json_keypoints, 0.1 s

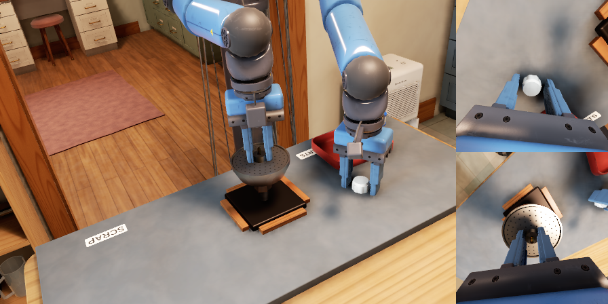R 612 -16 139, 0 0 -100, 0 100 0, 23. L 601 176 31, 0 0 -100, -59 -81 0, 46. Base. Camera 1269 -39 561, -85 -4 -53, 3 99 -13
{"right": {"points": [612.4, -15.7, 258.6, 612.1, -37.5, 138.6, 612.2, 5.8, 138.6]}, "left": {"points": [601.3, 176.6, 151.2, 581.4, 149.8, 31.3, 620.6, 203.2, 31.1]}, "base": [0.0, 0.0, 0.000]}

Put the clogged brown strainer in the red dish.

{"right": {"points": [611.7, -15.4, 265.2, 611.4, -34.4, 145.2, 611.5, 3.1, 145.2]}, "left": {"points": [601.6, 176.6, 163.8, 581.6, 149.8, 43.9, 620.9, 203.2, 43.7]}}
